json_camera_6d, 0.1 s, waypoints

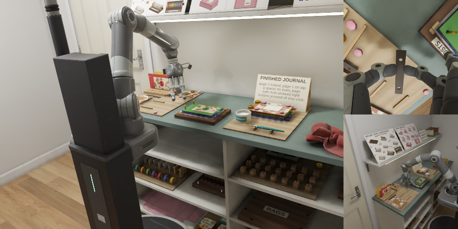R 38 -126 1751, 18 93 32, 1 32 -95, 13, tips 0 -20 158, 30 101 174, 0 16 160, -30 106 172. Base. Camera 1435, -11 -92 -37
{"arm": {"position": [0.038, -0.126, 1.751], "rotation": [0.985, -0.169, -0.048, 0.010, 0.325, -0.946], "gripper": 0.013, "thumb": [0.000, -0.020, 0.158], "index": [0.030, 0.101, 0.174], "middle": [0.000, 0.016, 0.160], "ring": [-0.030, 0.106, 0.172]}, "base": [0.000, 0.000, 0.000]}

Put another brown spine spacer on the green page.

{"arm": {"position": [0.086, -0.099, 1.664], "rotation": [0.784, -0.345, 0.517, 0.573, 0.080, -0.816], "gripper": 0.000, "thumb": [0.000, -0.017, 0.157], "index": [0.030, 0.101, 0.174], "middle": [0.000, 0.011, 0.158], "ring": [-0.030, 0.111, 0.167]}, "base": [0.000, 0.000, -0.001]}
